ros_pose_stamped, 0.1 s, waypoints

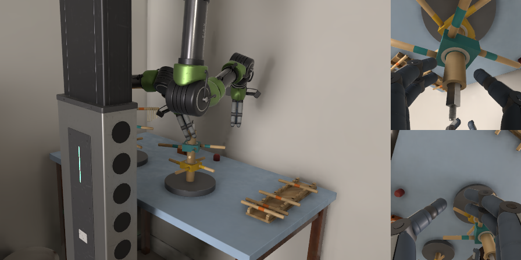R 422 -119 253, 0 1 -100, -80 -61 -1, 24, tips 0 -21 145, 12 20 147, -12 20 147. L 262 -27 215, 31 -28 -91, 66 75 0, 50, tips 0 34 146, 12 -34 147, -12 -33 147. Base. Camera -699 -926 582, 72 65 -26, 68 -73 4
right_pose: {position: {x: 0.4217, y: -0.1194, z: 0.2525}, orientation: {x: -0.896, y: 0.444, z: 0.002, w: 0.008}}
right_gripper: {position: 0.0238}
right_thumb: {thumb_x: 0.0000, thumb_y: -0.0212, thumb_z: 0.1454}
right_index: {index_x: 0.0115, index_y: 0.0196, index_z: 0.1468}
right_middle: {middle_x: -0.0115, middle_y: 0.0197, middle_z: 0.1465}
left_pose: {position: {x: 0.2623, y: -0.0272, z: 0.2153}, orientation: {x: 0.347, y: 0.913, z: -0.075, w: 0.199}}
left_gripper: {position: 0.0500}
left_thumb: {thumb_x: 0.0000, thumb_y: 0.0339, thumb_z: 0.1455}
left_index: {index_x: 0.0115, index_y: -0.0337, index_z: 0.1467}
left_middle: {middle_x: -0.0115, middle_y: -0.0327, middle_z: 0.1466}
base: {forward: 0.0000, left: 0.0000, turn_left: 0.000}

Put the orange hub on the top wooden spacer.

right_pose: {position: {x: 0.4212, y: -0.1191, z: 0.2526}, orientation: {x: -0.896, y: 0.444, z: 0.005, w: 0.004}}
right_gripper: {position: 0.0232}
right_thumb: {thumb_x: 0.0000, thumb_y: -0.0215, thumb_z: 0.1454}
right_index: {index_x: 0.0115, index_y: 0.0192, index_z: 0.1470}
right_middle: {middle_x: -0.0115, middle_y: 0.0190, middle_z: 0.1465}
left_pose: {position: {x: 0.2594, y: -0.0257, z: 0.2589}, orientation: {x: 0.347, y: 0.913, z: -0.075, w: 0.199}}
left_gripper: {position: 0.0546}
left_thumb: {thumb_x: 0.0000, thumb_y: 0.0379, thumb_z: 0.1455}
left_index: {index_x: 0.0115, index_y: -0.0367, index_z: 0.1467}
left_middle: {middle_x: -0.0115, middle_y: -0.0367, middle_z: 0.1466}
base: {forward: 0.0005, left: 0.0000, turn_left: 0.000}
